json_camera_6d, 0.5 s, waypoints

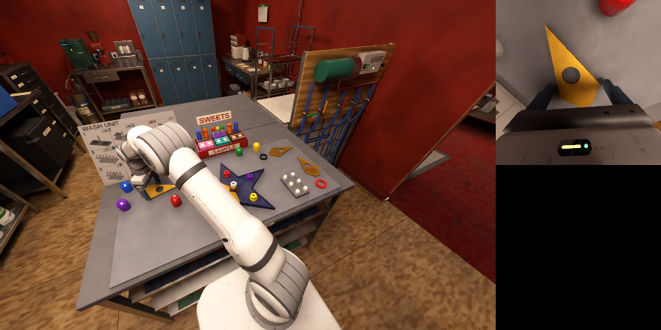R -448 113 781, 0 74 68, -2 68 -74, 98. Base. Camera 1529, 0 -74 -68
{"arm": {"position": [-0.448, 0.113, 0.781], "rotation": [1.000, 0.013, -0.013, -0.019, 0.676, -0.737], "gripper": 0.098}, "base": [0.000, 0.000, 0.000]}

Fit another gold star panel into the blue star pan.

{"arm": {"position": [-0.448, 0.120, 0.788], "rotation": [1.000, 0.017, -0.010, -0.019, 0.676, -0.737], "gripper": 0.090}, "base": [0.000, 0.000, 0.000]}
